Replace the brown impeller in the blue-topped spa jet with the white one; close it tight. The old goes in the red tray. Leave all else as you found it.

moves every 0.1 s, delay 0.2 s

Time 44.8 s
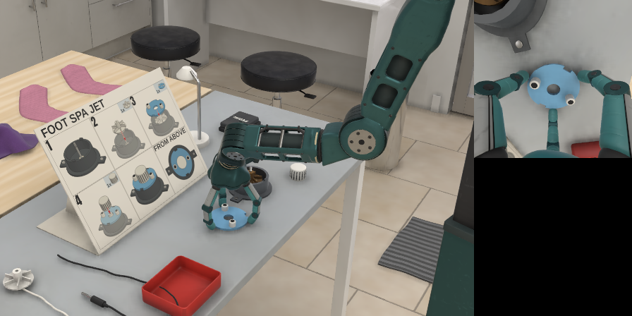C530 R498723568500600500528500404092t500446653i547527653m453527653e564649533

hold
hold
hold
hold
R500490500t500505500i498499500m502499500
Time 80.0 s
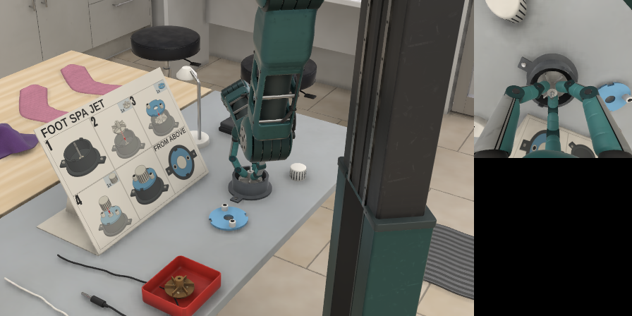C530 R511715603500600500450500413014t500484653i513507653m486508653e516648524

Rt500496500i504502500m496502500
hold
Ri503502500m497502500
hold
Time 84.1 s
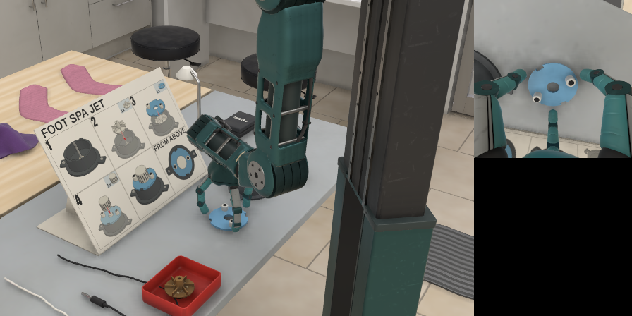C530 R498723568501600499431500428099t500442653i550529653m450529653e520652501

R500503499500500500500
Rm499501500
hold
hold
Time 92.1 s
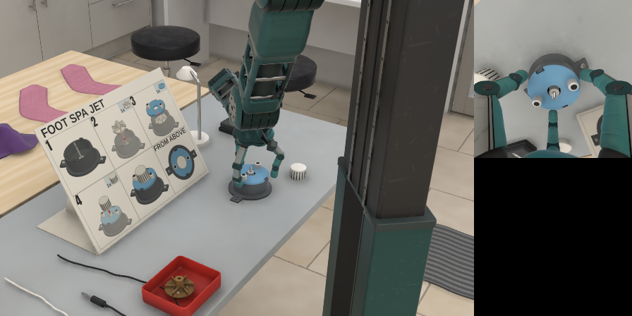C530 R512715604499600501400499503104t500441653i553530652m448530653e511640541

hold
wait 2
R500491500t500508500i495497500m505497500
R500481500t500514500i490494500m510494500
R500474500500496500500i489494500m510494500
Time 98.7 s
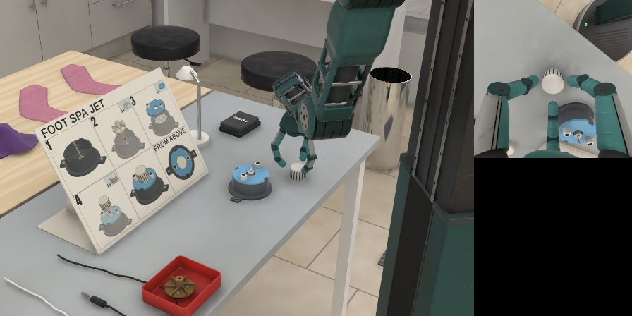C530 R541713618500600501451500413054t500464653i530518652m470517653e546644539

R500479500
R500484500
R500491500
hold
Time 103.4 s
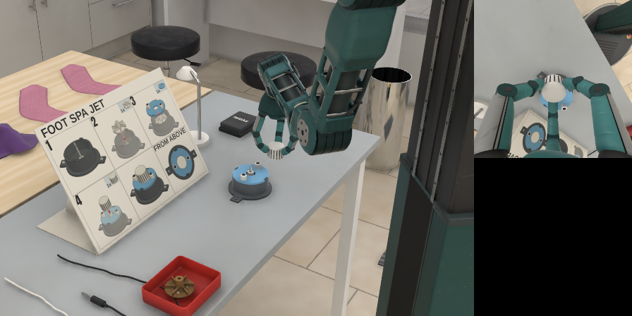C530 R523699609500600500484500401036t500475653i524514652m476514652e543648529

R480508490500489500500
R490510495500494500500
R496505498
hold
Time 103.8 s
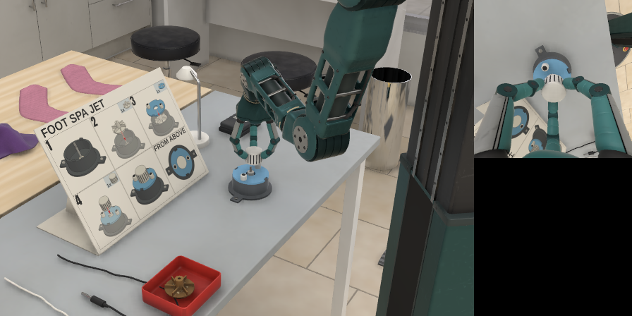C530 R512701603501600500505500400037t500475653i524514652m476514652e542648527

hold
R501500500
hold
hold
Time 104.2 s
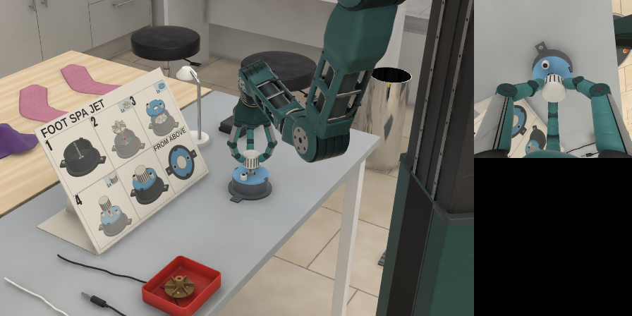C530 R511702603500600500506500400037t500475653i524514652m476514652e542648527

hold
R500504501
R501509502
R501511501
R500511500
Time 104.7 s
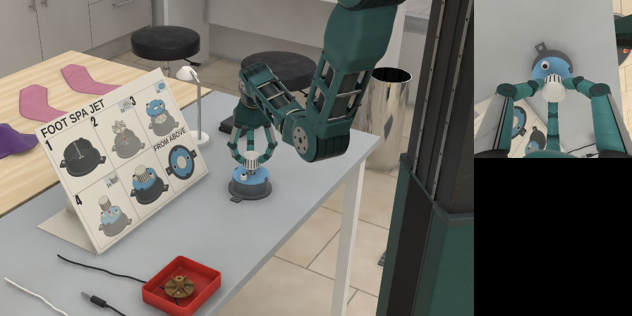C530 R511704603500600500506500400037t500475653i524514652m476514652e542648527

R500511500
R500510500
R500509499t500509496i489494496m511494496
Rt500509497i486493495m511494496
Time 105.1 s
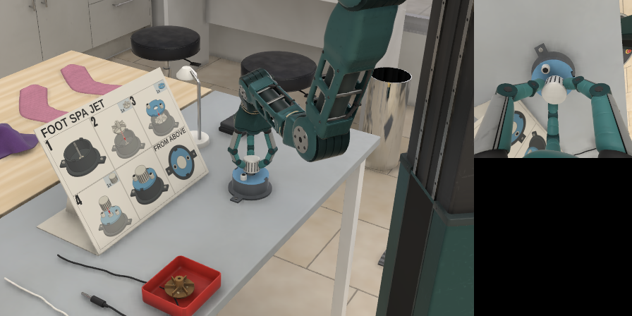C530 R511708604500600501506501400034t500477652i524514651m478513651e542648527

R500505499499500500500t500509496i485492494m512494495
Ri486492495
Rm511494496
hold
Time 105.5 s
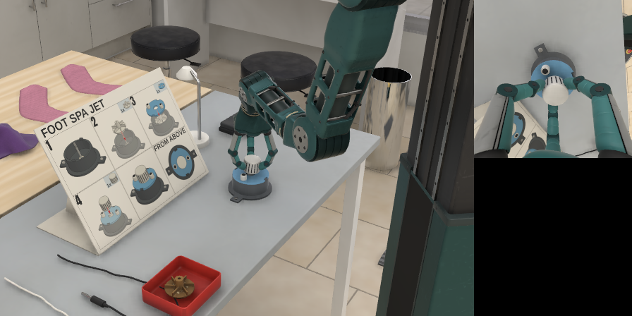C530 R511708604500600501506501400034t500477651i524514651m479512651e542648527

hold
R500502499
R500501499t500509497m512495496
R499501500m512495496
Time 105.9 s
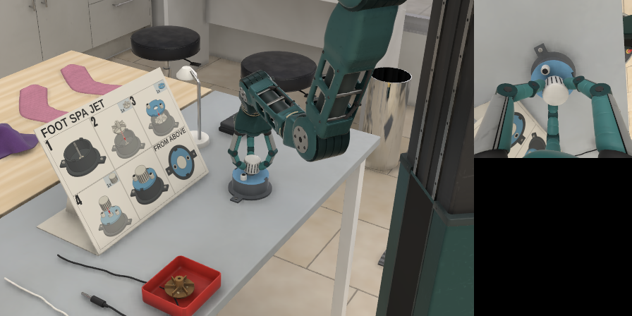C530 R511708604500600500506500400034t500477651i524514652m478512651e542648527

R498501501m512495496
R498502499m512495496
R499502498m512495495
R500502497m512496495
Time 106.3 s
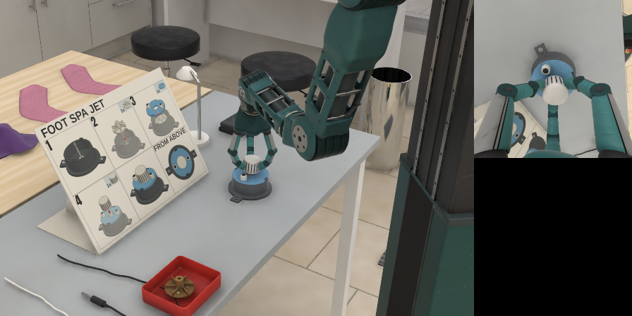C530 R511708604500600500506500400034t500477652i524514652m479512651e542648527

R501502496i485492494m512496495
R502502497m512496495
R503502498m512496495
R503503500m512496495
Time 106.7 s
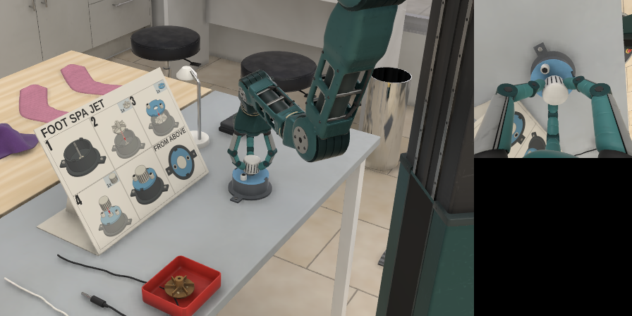C530 R511708603500600500506500400034t500477652i524514652m478512651e542648527

R503503501m513496495
R501502502m513496496
R499502503m513497496
R498503502m513497496
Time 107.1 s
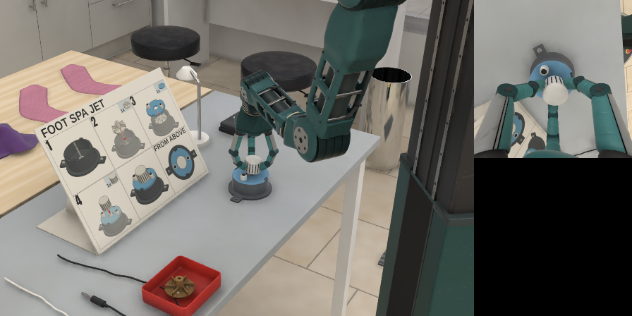C530 R512708604500600500506500400034t500477652i524514652m478512651e542648527

R497503500m513497496
R497503498m513497496
Rm512497496
R499505498m512497496
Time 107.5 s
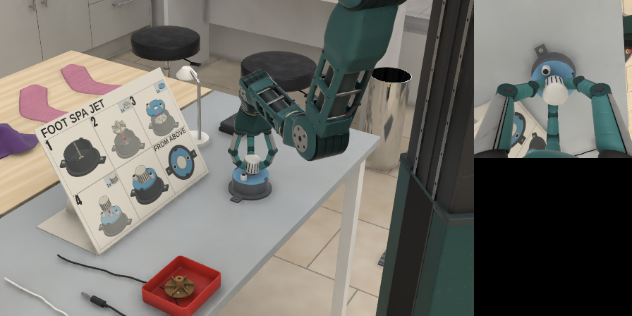C530 R511708604500600500506500400034t500477652i524514652m479512651e542648528

R501506498m512497496
R501508498m512498496
R501510498m512498496
R501510498t501508497m512498496
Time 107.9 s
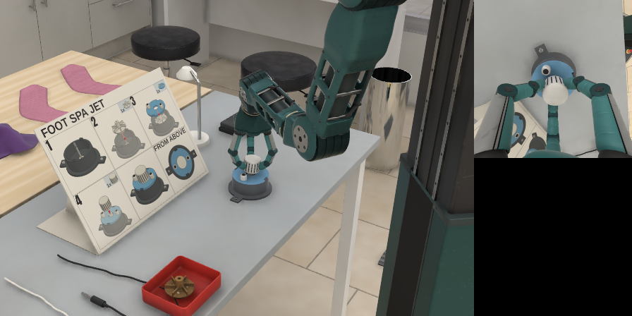C530 R511708604500600501506501400034t500477652i524514651m479512651e542648527

R500510497t501508497m512498497
Rt500510496i486492495m512493496
hold
hold
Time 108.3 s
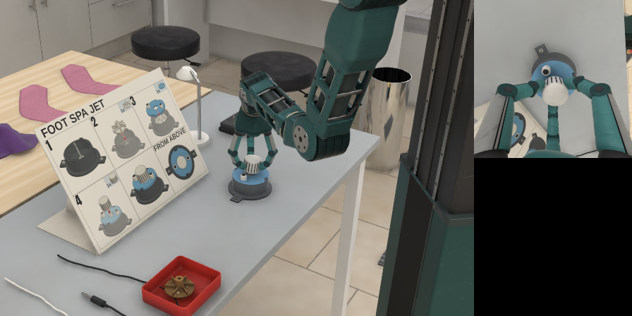C530 R511708604500600501506501400034t500477652i524514651m479512650e542648527

R500505497
R500501498
R499502499
R498502501
R497502499
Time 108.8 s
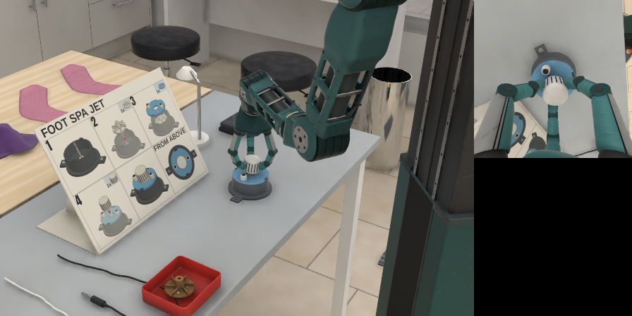C530 R511708604500600500506500400034t500477652i524514652m479512651e542648527

R497502497
R499502497t500508497i488493496m510494496
R500501495t500507497i489494496m508495496
R502501495t500508497i488493496m510494496
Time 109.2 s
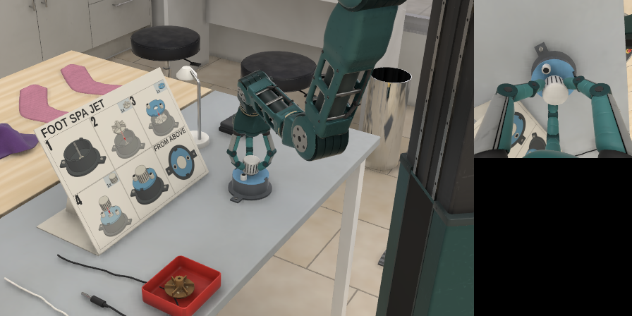C530 R511708604500600500506500400034t500477652i524514652m479512651e542648527

R503501495t500510497i487492495m511494495
R505501495t500511496i486492494m512493494
R506501496
R506501498
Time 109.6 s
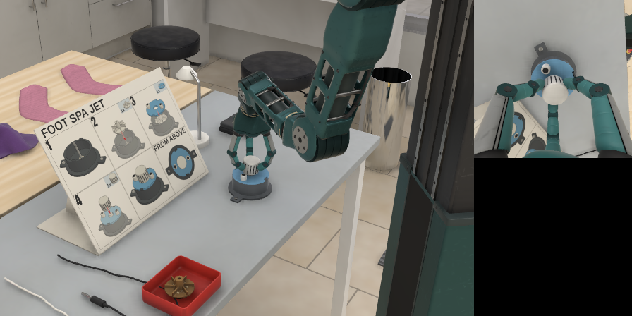C530 R511708604500600501506501400034t500476652i524514652m479512652e542648526

R506501499i487492495
R505501500
R504501501
R502501502
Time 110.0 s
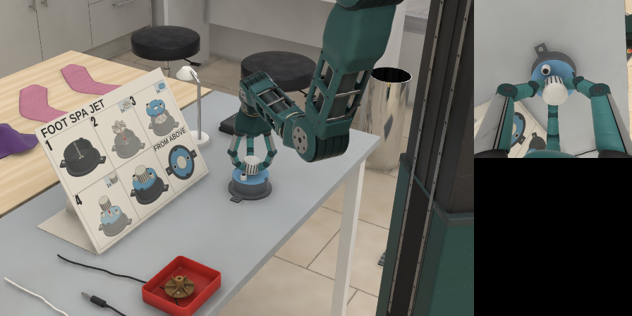C530 R511708604499600501506501400034t500477652i524514652m478513651e542648527

R501501502
R499501501
R498500499
R498500498
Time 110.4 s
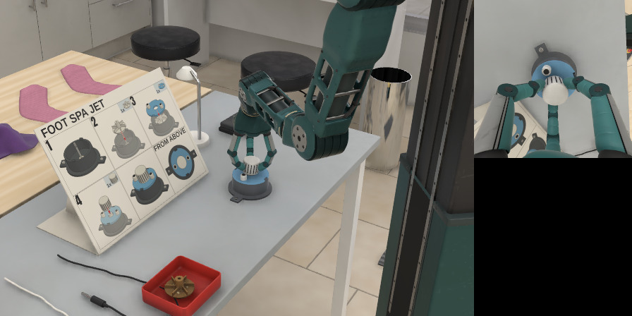C530 R511709604500600500506500400034t500477652i524514652m478513651e542648528

R499500497t500506498i490494496m508495497
R501501498m508495497
R503503498m509494497
R503505498t500508497i488493495m510493496
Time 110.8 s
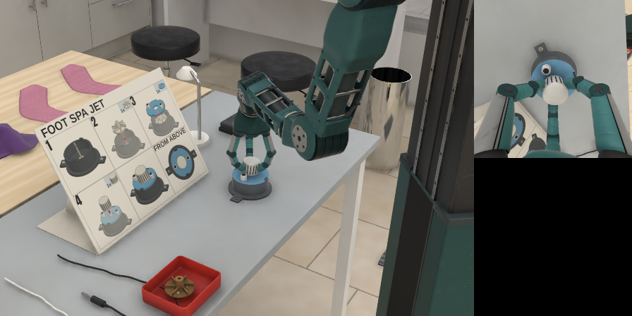C530 R511709604500600500506500400034t500476652i524514652m478512651e542648527

R503506498t500510496i487492495m512492495
R502506498i487492494m512492494
Rm512492494
Ri488493495m513491494
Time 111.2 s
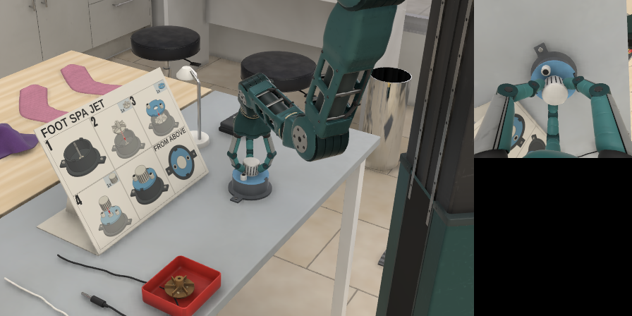C530 R511710604500600501506501400034t500476652i524514652m478513652e542648527

Rm512491494
Rm512491494
Rm512491494
Rm512491494
Ri488493496m512491494
Rt500513494i485491494m516489492
Rt500521490i475485488m525484485
R503504498499501500500t500524487i471483483m529481480
R503504498499505500500m529481480
R503503498500509500500i471483483m529481480
R503503497500514500500m529481481
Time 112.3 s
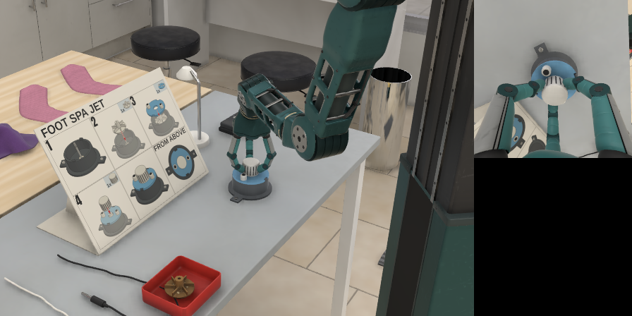C530 R511710604500600500504500400033t500477652i523513651m479512651e541648528

R503503497499519500500m529481481
R503503497499526500500m529481481
R502503497499533500500i471483484m529481481
R502504497499542500500m529481481
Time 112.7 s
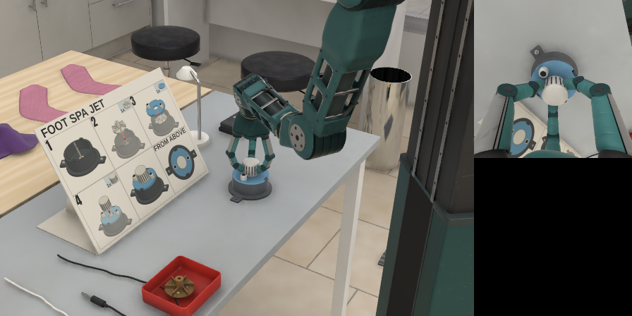C530 R511710604499600500481500402033t500477651i523513651m479512651e539647529

R502504497499549499500m528481480
R502504497499554499500m528481480
R501504497499555500500m528481480
R500504497499555500500t500522489m529481480
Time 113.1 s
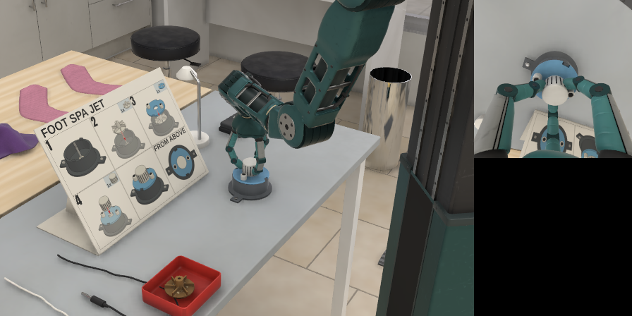C530 R511710604500600501426500432032t500478651i524514651m479512651e532642538

R500503497499554500500m528481481
R499504498499554500500m528481481
R499504498499553500500m528481480
R499503499500550499500m528481480
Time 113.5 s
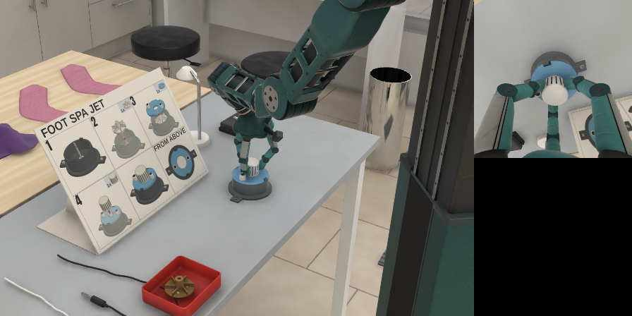C530 R512710604499600500400499506032t500478651i523514651m479512651e526632553

R498504499500546499500m528481480
R498503500500542500500m528481481e496460535
R499502499500538501500m528481481e501469527
R499502499500536501500m528482481
